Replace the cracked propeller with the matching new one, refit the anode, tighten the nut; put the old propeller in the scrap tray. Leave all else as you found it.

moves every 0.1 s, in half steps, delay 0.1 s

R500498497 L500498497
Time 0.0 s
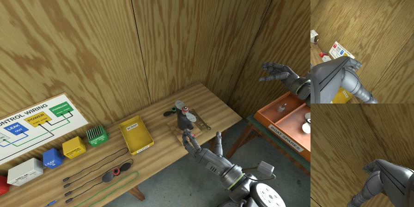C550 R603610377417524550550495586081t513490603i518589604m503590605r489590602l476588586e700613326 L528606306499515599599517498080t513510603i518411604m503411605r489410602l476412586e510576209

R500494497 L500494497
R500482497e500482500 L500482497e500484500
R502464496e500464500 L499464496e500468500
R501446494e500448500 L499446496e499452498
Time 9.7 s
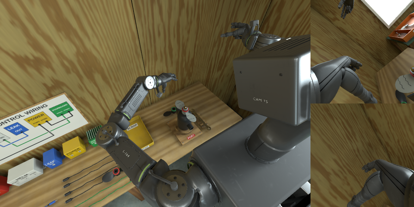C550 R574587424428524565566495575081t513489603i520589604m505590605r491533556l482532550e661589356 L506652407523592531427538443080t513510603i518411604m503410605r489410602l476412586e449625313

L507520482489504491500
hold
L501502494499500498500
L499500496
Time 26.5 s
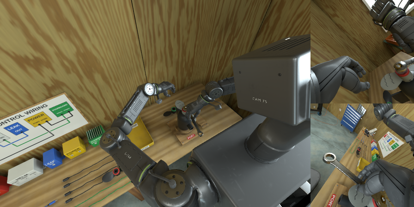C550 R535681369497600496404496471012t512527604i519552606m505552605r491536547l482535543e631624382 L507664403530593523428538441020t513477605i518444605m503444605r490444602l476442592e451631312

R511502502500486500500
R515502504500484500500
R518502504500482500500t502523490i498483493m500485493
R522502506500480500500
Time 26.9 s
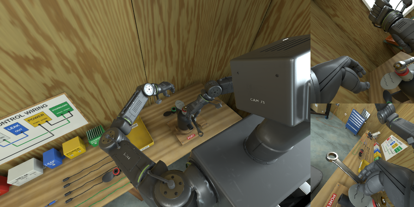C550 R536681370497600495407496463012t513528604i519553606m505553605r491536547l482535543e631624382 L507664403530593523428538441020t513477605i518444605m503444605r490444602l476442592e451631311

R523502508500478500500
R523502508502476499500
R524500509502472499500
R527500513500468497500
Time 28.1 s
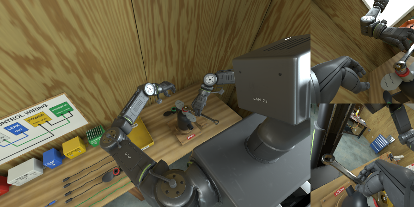C550 R546681378500600495442496419013t512526604i520551605m506551605r491536547l482535543e628623384 L508664404529593523428538441020t513477605i518444605m503444605r490444602l476442592e451631312

R498494494502504499500
hold
hold
hold
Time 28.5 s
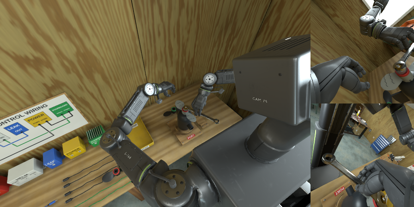C550 R546681378501600495442496419013t512526605i520551605m505551605r491536547l482535543e628623384 L507664404530593523428538441020t513477605i518444605m503444605r490444602l476442592e451631312

R504498495t503523491i498488495m500489495
R508498494t503521492i498490496m500491496
R514498492t503519493
R519498491t502517494i498491497m499492497
R526496488
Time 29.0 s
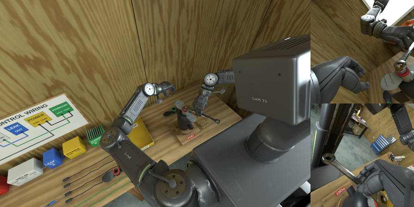C550 R548681377501600495441496419013t512526605i520551605m506551605r491536547l482535543e629623383 L507664404530593523428538441020t513477605i518444605m503444605r490444602l476442592e451631312

R532496486t502516495i499492497m499493497
R526496488t502515495
hold
hold
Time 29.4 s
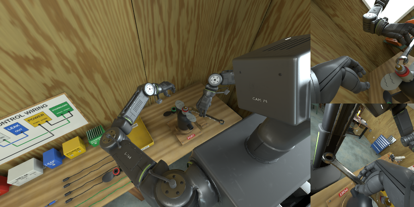C550 R552681376500600495441496419013t512526605i520551605m505551605r491536547l482535543e633622381 L508664403530593523428538441020t513477605i518444605m503444605r490444602l476442592e451631312

Rt502515496
hold
R500496497i498493498
R512482496
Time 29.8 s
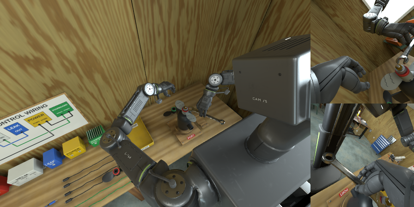C550 R553681376501600495441496419013t512525605i520551605m505551605r491536547l482535543e634622381 L507664404530593523428538441020t513477605i518444605m503444605r490444602l476442592e451631312

R526468501500502500500
R534468530503512500500
R537478564504524499500
R535492591506532498500
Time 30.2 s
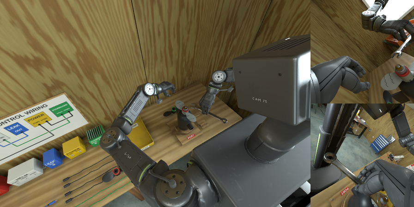C550 R557676378500600496438497421013t513526605i519551606m505551605r491536547l482535543e637620380 L507664403530593523428538441020t513477605i518444605m503444605r490444602l476442592e451631312

R530506599507534500500 L505500494498498501500
R522528588506532501500e500500500 L533508474489494508500
R513552572504528499500t501514495i499492497m500494497e491508504 L564518448478490514500
R503578552504524499500 L588524431470486520500
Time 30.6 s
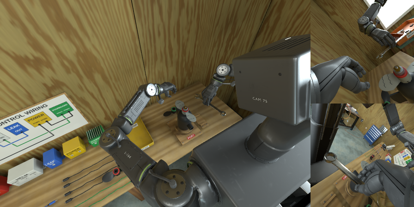C550 R562680396500600499423499436013t513526605i519551605m505551605r491536547l482535543e640619378 L512665400525595519429531437020t513477605i518444605m503444605r490444602l476442592e450628312

R496600538503520500500 L595526423468486521500
R488616528503518500500 L596526425468484521500
R485622523502518499500 L593528427467484519500
R484624522502520499500 L572534440473488514500e536488538
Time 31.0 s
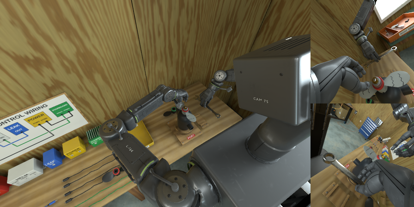C550 R561696402500600499417499444013t512525605i519551605m505551605r491536547l482535543e637624379 L526670388513599504431512428020t513477605i518444605m503444605r490444602l476442592e451623316

R485622516502518499500 L549538455481492511500
R488620511503514500500e448560501 L523542471
R491616504e446560497 L505542484
R494612499e444562494 L475532511
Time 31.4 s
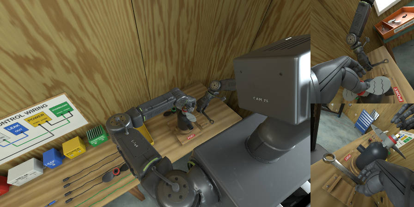C550 R559717406500600499412499453013t512525605i519551605m505551605r491536547l482535543e629634380 L534677381507600494435500424020t513477605i518444605m503444605r490444602l476442592e456622321

R498604497 L450516537
R499582496 L430504556
R498558497 L422502562
R496536498 L453506557m499503499
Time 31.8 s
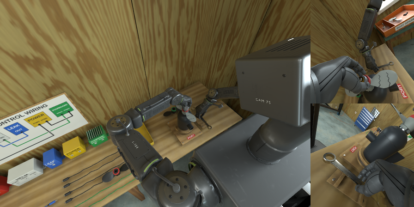C550 R559734406500600499412499453013t512525605i519551605m505551605r491536547l482535543e620645378 L528679387507600494434500425023t513477605i518444605m504439606r490442602l476442592e456623320

R493522498t500511497i500495498m500496498 L497504540
Rt500504499i500498499m500499499 L551500495500498500500
Rt500499500i500501500m500501500 L581496451e515492514
Rt500499500m500501500 L568494423
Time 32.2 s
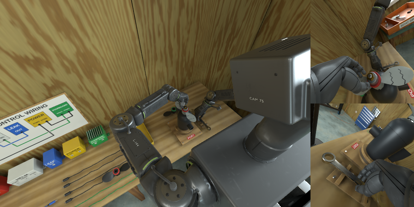C550 R558739406500600500412500453015t512525605i520552605m505552605r491536547l482535543e616648377 L528680392507600493435500424021t512478605i518444605m503444605r490444602l476442592e459624323

R502498496t501498500i500502500m500501500 L535494422
Rt501498500i500502500m500502500 L484496465
Rt500496500i500504500m500503500 L448498511
Rt500497500m500503500r500499501l500500501 L427500549
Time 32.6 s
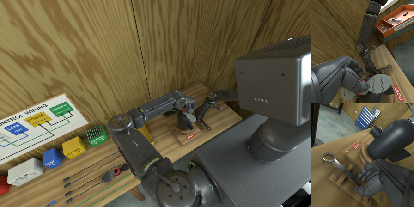C550 R559739406500600500412500453019t512522605i520554605m505554605r491536547l482535543e616648377 L532680383507600494435500424021t513478605i518444605m503444605r490443602l476442592e457623321

R499496498t500499500i500503500m500503500l500500502 L423502561
R497478500r500499505l501498504 L454502556r499505499
R496456498t500501500r500499504l500499502 L498502538r500501500
R500438497l501499504 L551500495i500503500e528494524
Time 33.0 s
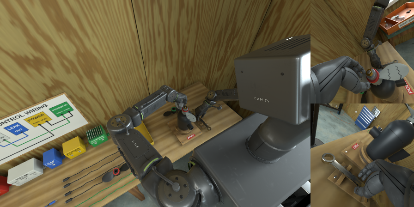C550 R558736406500600500412500453025t512521605i520557605m505558605r491534551l482534546e618646377 L523680393507600493435500424021t513477605i518443605m503444605r489444602l476442592e458623322

R506428498501502502500r500500502l501499503 L580498454i500501500
R511408505506510508500e559444506 L568494423
R513390508511518515500r500500502e578434498 L535494422
R515374511513524521500l500500501e589430487 L486494463
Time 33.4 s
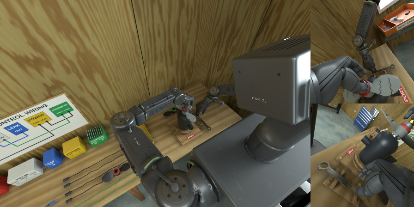C550 R559724407498600502410499456024t512521605i520557605m505558605r491534553l482533549e625640379 L534680386507600494435500424021t512478605i518444605m503444605r490444602l476442592e460622323

R515368511514526522500r500500502e586432479 L449498512
R514366512514526522500 L428498548
R513366515515526521500 L423500561
R513368515514526519500 L454502556r499505499
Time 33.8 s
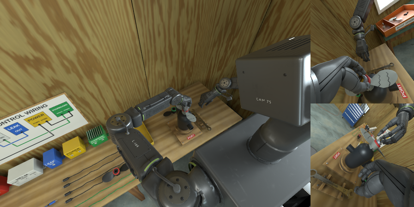C550 R562701410486598512405491470024t512521605i520557605m505558605r491534555l482533550e641628375 L527679387507600494434500425023t513477605i518444605m504439606r490442603l476442592e456621321

R512374513514524519500 L497502540r500501499
R509410506509518516500 L549500496
R507452502 L579498452r500499500
L566496424e493490498
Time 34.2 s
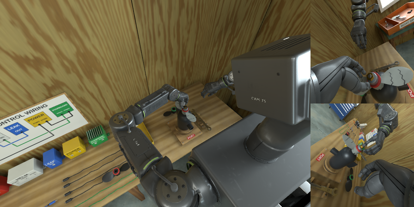C550 R564682412479595522403483482024t512521605i520557605m505558605r491534555l482533550e651618369 L528680392507600493435500424021t512478605i518444605m503444605r490444602l476442592e459622323

R500496497500500500500 L533496424
L484496465
L453498507
R496500498 L454498526
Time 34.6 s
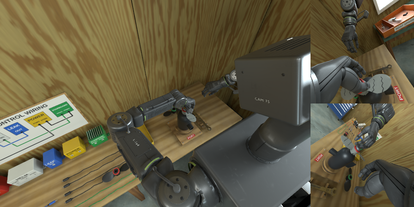C550 R564681412478595522403482482024t512521605i520557605m505558605r491534555l482533550e652618368 L532679383507600494435500424021t513478605i518444605m503444605r490442602l476442592e457621322

L468500521r499504499
Lr500507499
Lr500504499
Lm500506499r500501500
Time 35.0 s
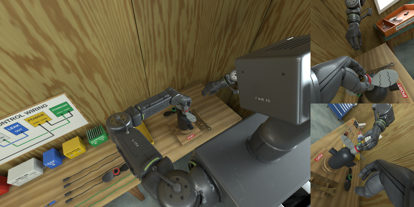C550 R564682413478595522403482482024t512521605i520557605m505558605r491534555l482533550e652618369 L529679386507600494434500424023t513477605i518444605m504439606r489444602l476442592e456621321

Lm500508499
Lm500510498r500499500
L481500509m499511497
L455500530m499512497
L455502543m499512496
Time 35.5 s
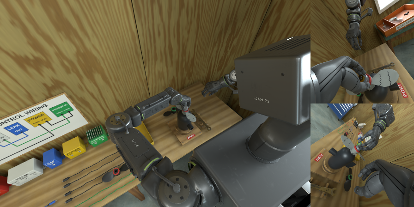C550 R564681413478595522403482482024t512521605i520557605m505558605r491534555l482533550e652618369 L527679387507600494434500424023t513477605i518444605m503439607r489444602l476442592e456621321

L481502546m500510496
L529502516i499505499m500498500
L570500474m501495502e528494524
L576496437m501494502e506488508
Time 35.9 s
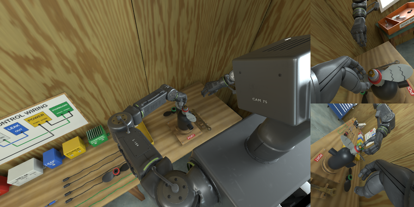C550 R563681413479595522403482482024t512521605i520557605m505558605r491534555l482533550e652618369 L526680393507600493435500424018t513477605i517444605m503448603r489443602l476442592e460621324

L551494418i500499500e487490492
L510494439e477496482
L463496487e477494482
R496498498 L435500533
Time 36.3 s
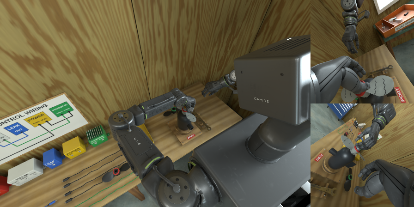C550 R564681412478595522403482482024t512521605i520557605m505558605r491534555l482533550e652618368 L534679383506600494435500424021t513478605i517444605m504444605r489443602l476442592e458620322

L422500559
L438500560r499507499
L475502551i500501500m499506499
L527500517i500505500r500501500
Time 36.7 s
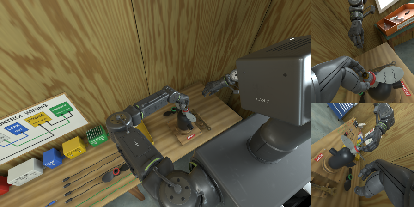C550 R564681413479595522403482482024t512521605i520557605m505558605r491534555l482533550e652618369 L523679392507600493435500424022t513477605i518442606m504443605r489443602l476442592e457620322

L572498472i500502500
L579496435e510488510
L551496418
L509494441i500499500
